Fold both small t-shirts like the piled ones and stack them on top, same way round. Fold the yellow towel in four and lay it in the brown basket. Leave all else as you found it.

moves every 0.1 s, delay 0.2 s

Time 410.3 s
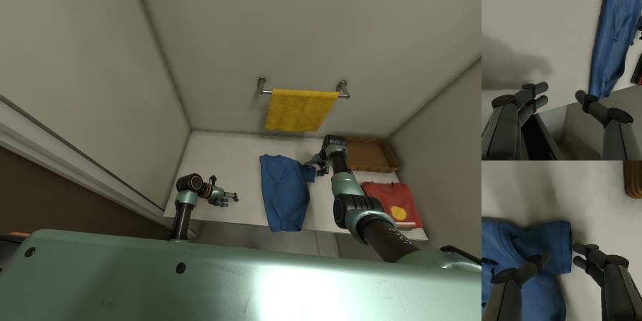C557 R598690354502600499594498466033t500474645i512525646m488525646e578612279 L488680312558582501582442502041t500529645i512472647m488471646e448629231 E505557

R499505499
R500502499
hold
hold
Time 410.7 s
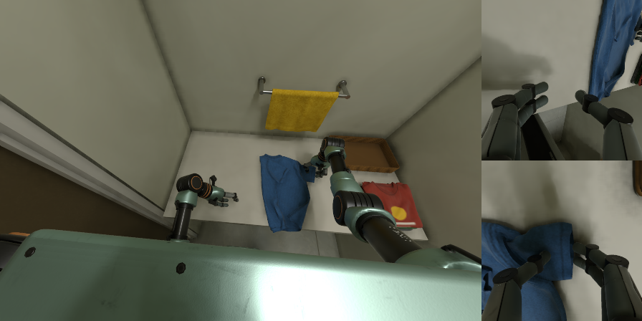C557 R598693354502600499594498466033t500474645i512525646m488525646e578611281 L488680311558582501582442502041t500529645i512472647m488471646e448629231 E505557

hold
hold
R499500499
R499501499
R499502499
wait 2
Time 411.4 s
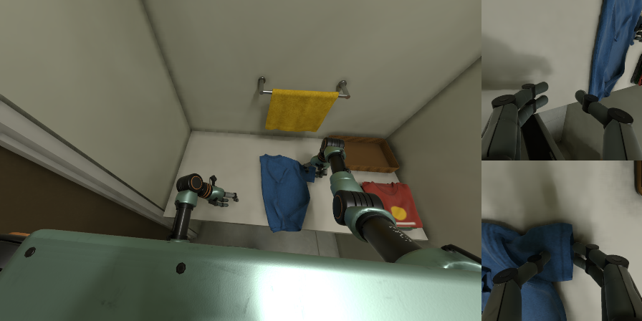C557 R598694354502600500594498466033t500475645i512525646m488525646e578611281 L488680311558582501582442502041t500529645i512472647m488471646e448629231 E505557

Rt500498501
R500501498499499499500
hold
Rt500498501
hold
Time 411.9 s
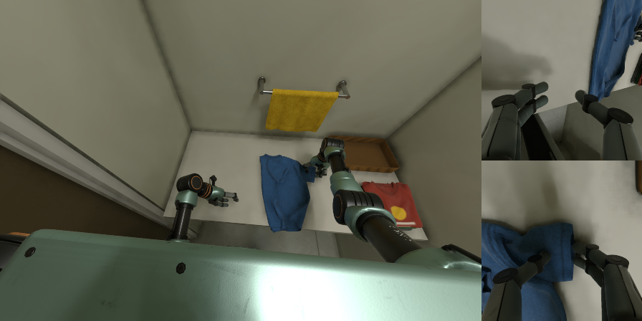C557 R598694355502600500594498466033t500475645i512525646m488525646e578610282 L488680312558582501582442502041t500529645i512472647m488471646e448629232 E505557

Rt500504500i500496500m500496500
R499501499
R498501499499500499500i500496500m500496500
R498501499499500498500t500504500i500496500m500496500
Rt500504500i500496500m500496500
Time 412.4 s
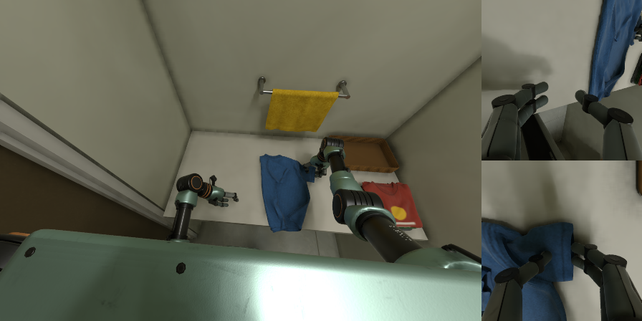C557 R598694355502600499594498467028t500477645i512522646m488522646e578610282 L488680312558582501582442502041t500529645i512472647m488471646e449629232 E505557

R499501498499500498500i500496500m500496500
R499501498499501498500t500503500i500496500m500496500
R498501498499501498500t500503501i500496500m500496500
R498502498499500498500t500503501i500496500m500496500
